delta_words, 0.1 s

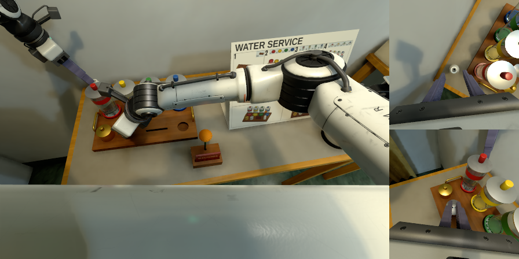R -246 479 294, -57 79 24, 40 0 92, 12. L -414 437 483, 17 97 17, 73 0 -69, 55. Base. Head 0 60. Camera 557, 0 87 50, 100 0 0

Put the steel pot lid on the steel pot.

R down 2 near 1 tipaway 0 close 12 L right 0 B500500500
